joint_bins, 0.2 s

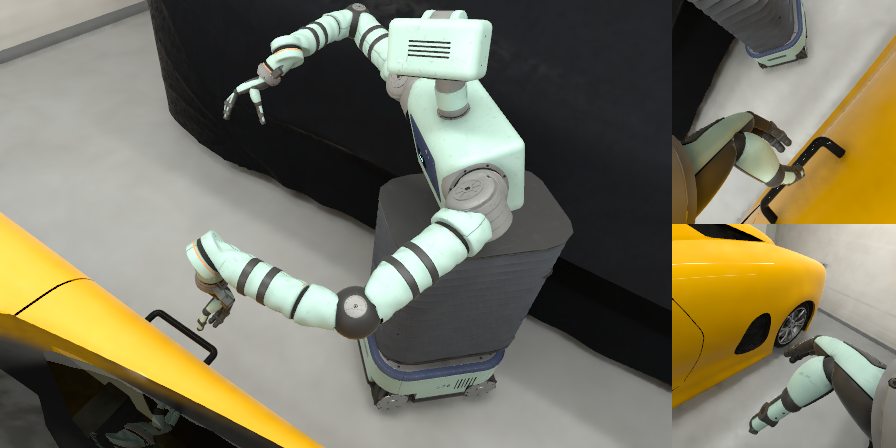R joints 58 97 -31 124 -127 64 -110, 559 -277 897, 16 46 -87, 94 -35 -2, 81, tips 13 -10 103, 18 89 104, 3 90 105. L joints 78 47 -47 73 103 -108 -67, 667 239 734, 52 36 -77, 53 57 63, 31, tips 13 -18 104, 18 -61 106, 4 -61 105. Torso joints 105. Camera 534 815 1608, -15 -68 -72, -98 17 5

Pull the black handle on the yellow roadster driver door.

128 128 128 128 128 128 128 255 128 128 128 128 128 128 128 128 128 126 125 129 120 125 132 120 97 128 128 128 128 128 128 128 128 128 128
